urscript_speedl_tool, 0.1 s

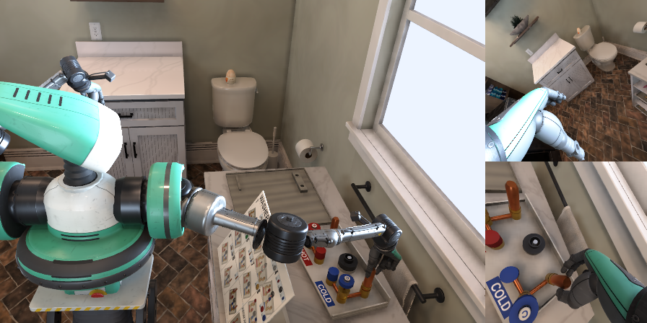R 447 958 830, -23 95 -21, 70 31 64, 31, tips 14 24 124, 24 69 125, 6 70 125, -10 40 63, -21 39 59. L -473 647 1224, 0 100 0, 6 0 -100, 96, tips 15 12 123, 21 -106 124, 4 -106 125, -13 -107 122, -28 -104 102. Base. Camera 1884, 3 56 83, 100 -4 0

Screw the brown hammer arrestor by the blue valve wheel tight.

speedl(in_tool([0.000, 0.000, 0.000, -0.01, -0.59, -1.84]), a=5) # right
rq_move(176) # right
set_thumb([0.004, 0.009, 0.000]) # right
set_index([0.000, 0.000, 0.000]) # right
set_middle([0.000, -0.013, -0.005]) # right
set_ring([0.000, 0.000, 0.018]) # right
set_little([0.000, 0.000, 0.000]) # right
speedl(in_tool([0.000, 0.000, 0.000, 0.00, 0.00, 0.00]), a=5) # left
rq_move(0) # left
set_thumb([0.000, 0.000, 0.000]) # left
set_index([0.000, 0.000, 0.000]) # left
set_middle([0.000, 0.000, 0.000]) # left
set_ring([0.000, 0.000, 0.000]) # left
set_little([0.000, 0.000, 0.000]) # left
set_base([0.000, 0.000, 0.00])
